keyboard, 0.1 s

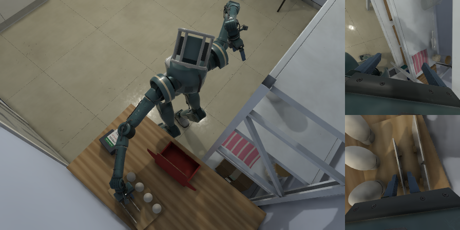R -141 1629 122, 29 90 -32, -75 0 -66, 26. L 497 1267 941, 45 84 -30, 25 -44 -86, 110. Base. Camera 1671, 7 92 38, 100 -7 0

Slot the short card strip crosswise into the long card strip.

R> x8
